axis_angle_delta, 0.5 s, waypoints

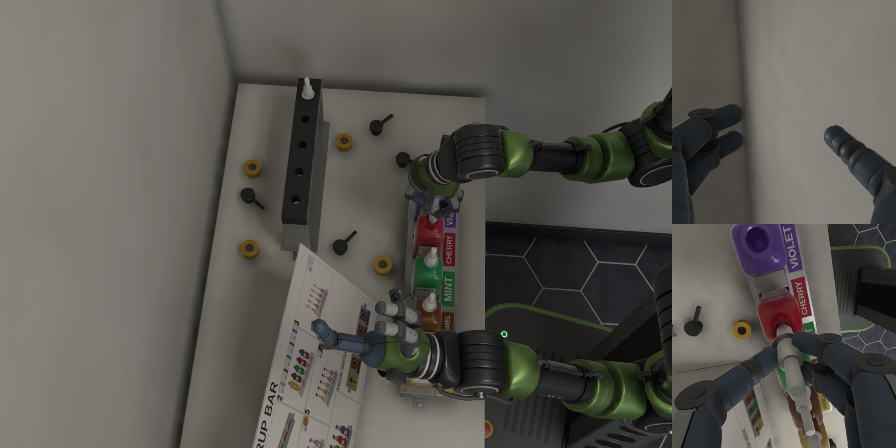R 418 -71 242, -8 -2 -100, -100 -4 8, 7, tips 0 -11 145, 12 15 147, -12 11 146. L 462 323 691, 45 12 88, 85 23 -47, 63, tips 0 41 146, 12 -40 147, -12 -40 146. Base. Camera 393 579 1548, 13 -39 -91, -96 -29 -1

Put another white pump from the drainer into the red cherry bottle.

right position: 0.0 0.0 -3.7; rotation: 0.40 -0.91 -0.07 0.3; gripper: 0.0; thumb: 0.0 0.6 -0.2; index: 0.0 -0.8 -0.3; middle: 0.0 -0.4 -0.1
left position: 0.0 0.0 0.0; thumb: 0.0 0.0 0.0; index: 0.0 0.0 0.0; middle: 0.0 0.0 0.0
base: 0.0 0.0 0.0
